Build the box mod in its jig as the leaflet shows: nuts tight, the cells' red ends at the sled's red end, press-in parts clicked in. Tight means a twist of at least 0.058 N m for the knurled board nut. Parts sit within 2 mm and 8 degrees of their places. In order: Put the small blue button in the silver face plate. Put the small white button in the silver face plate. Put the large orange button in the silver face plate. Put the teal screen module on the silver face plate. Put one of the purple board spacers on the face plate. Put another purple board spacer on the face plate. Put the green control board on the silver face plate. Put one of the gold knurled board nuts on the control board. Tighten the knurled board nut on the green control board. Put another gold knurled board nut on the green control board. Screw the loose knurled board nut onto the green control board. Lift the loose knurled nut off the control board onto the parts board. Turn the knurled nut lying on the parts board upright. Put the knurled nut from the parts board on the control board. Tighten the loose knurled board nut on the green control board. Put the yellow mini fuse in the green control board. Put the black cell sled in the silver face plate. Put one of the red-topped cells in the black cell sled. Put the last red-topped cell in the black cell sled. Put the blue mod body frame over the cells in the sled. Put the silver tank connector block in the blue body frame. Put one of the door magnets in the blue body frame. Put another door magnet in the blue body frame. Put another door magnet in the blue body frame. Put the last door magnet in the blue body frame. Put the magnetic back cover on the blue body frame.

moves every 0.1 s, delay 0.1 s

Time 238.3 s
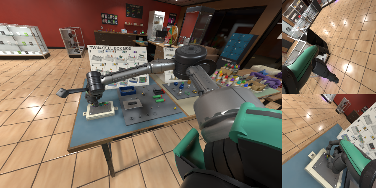C536 R444588341496600504443495582000t512537606i525553607m507544573r490541565l478540559e543520332 L366524246500600499595500470096t515512623i521394624m504394625r487393622l472396602e391525169 E460530

Rt504503498i497496498
Ri496497498
Rt505503498
Rt505503498i497496497
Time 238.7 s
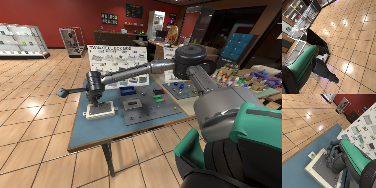C536 R444588341496600504443495582000t514536607i523554608m507544573r490541565l478540559e543520332 L366524246500600499595500470096t515512623i521394624m504394625r487393622l472396602e391525169 E460530

Rt505504498i498496497
Rt504504498
Rt504504498i499496498
Rt502499500i499500500
